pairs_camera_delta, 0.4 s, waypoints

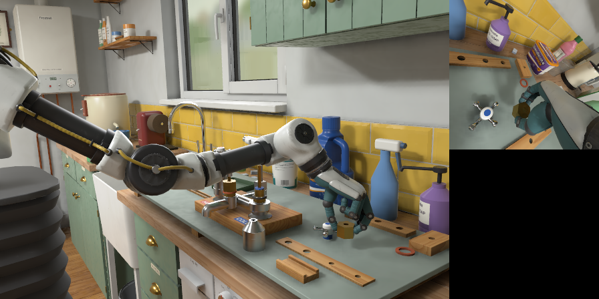R 263 165 832, 4 98 18, 97 0 -22, 27, tips 16 26 124, 24 68 125, 6 68 125, -10 43 56, -22 42 51. Base. Camera 416, -4 -98 -18

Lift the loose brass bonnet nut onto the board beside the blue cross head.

position x=+6 y=+33 z=+3 rotation rx=-0.1 ry=+0.0 rz=-0.4 grip=-15 thumb thumb_x=+2 thumb_y=+22 thumb_z=-6 index index_x=-2 index_y=-10 index_z=-3 middle middle_x=+1 middle_y=-10 middle_z=-4 ring ring_x=+0 ring_y=+0 ring_z=+0 little little_x=+0 little_y=+0 little_z=+0 | base forward=+0 left=+0 turn_left=+0.0
